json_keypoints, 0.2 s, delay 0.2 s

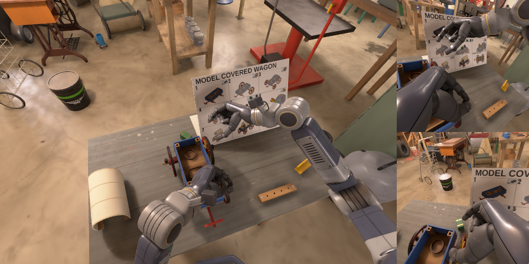R 576 -3 220, -11 67 -74, 99 15 -1, 41, tips 15 8 124, 15 85 125, 6 44 74, -10 40 66, -22 39 60. L 387 -3 197, -7 -77 -64, -100 9 0, 0, tips 15 -36 124, 16 -56 125, 7 -45 62, -10 -42 56, -22 -42 51. Base. Camera 204 122 731, 57 -10 -81, -16 -99 2
{"right": {"points": [589.1, -83.5, 308.8, 546.1, -8.0, 220.5, 606.7, 1.1, 220.0], "thumb": [14.7, 8.1, 124.2], "index": [15.1, 85.1, 125.5], "middle": [6.1, 43.5, 74.2], "ring": [-10.3, 40.3, 65.9], "little": [-21.6, 39.2, 59.6]}, "left": {"points": [395.9, 88.8, 273.4, 377.3, -2.2, 196.8, 397.2, -4.0, 196.7], "thumb": [15.0, -35.7, 123.9], "index": [16.0, -56.2, 125.0], "middle": [6.8, -45.3, 62.5], "ring": [-10.1, -42.2, 56.0], "little": [-22.0, -41.9, 50.7]}, "base": [0.0, 0.0, 0.000]}

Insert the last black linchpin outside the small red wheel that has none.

{"right": {"points": [589.2, -83.3, 308.7, 546.3, -7.8, 220.5, 606.7, 1.2, 220.0], "thumb": [14.7, 8.4, 124.2], "index": [15.1, 85.3, 125.7], "middle": [6.1, 43.6, 74.0], "ring": [-10.4, 40.5, 65.6], "little": [-21.0, 39.3, 59.1]}, "left": {"points": [394.4, 190.8, 280.2, 375.3, 100.1, 203.4, 395.2, 98.2, 203.3], "thumb": [18.1, -59.9, 114.3], "index": [21.1, -33.1, 114.2], "middle": [6.8, -45.3, 62.4], "ring": [-10.2, -42.4, 55.9], "little": [-21.4, -41.4, 51.0]}, "base": [-0.1, -0.2, 0.000]}
